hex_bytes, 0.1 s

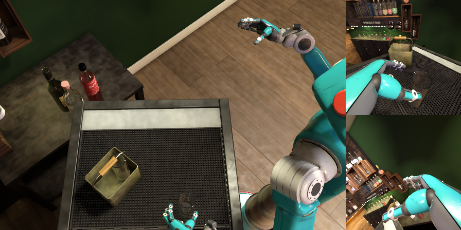R 214 697 627, -89 -10 -45, -44 -11 89, 63, tips 10 -8 81, 14 69 82, 3 70 83, -8 70 80, -19 69 68. L 24 815 154, 17 63 75, 97 0 -22, 53, tips 10 -1 83, 15 -63 83, 4 -65 83, -7 -26 43, -14 -26 39. Camera 965, 0 89 46, 100 0 0

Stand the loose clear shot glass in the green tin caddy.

7FF8037FA8008008000008008008008008008008008008008008008008008008008008038768008008001AF80086C7FC8017CD7F68007DE7FD800800800800800800
